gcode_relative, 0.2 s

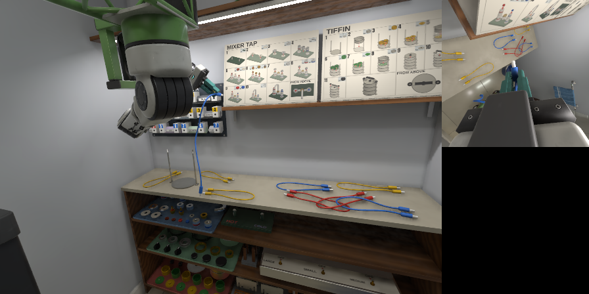R 752 35 483, 15 -71 -69, -19 -71 68, 14. Base. Camera -95 -295 476, 90 34 -26, 34 -94 -7

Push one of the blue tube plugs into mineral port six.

G91 G1 X28.5 Y46.0 Z-2.6 A2.6 B-11.6 C-0.7 S0.1
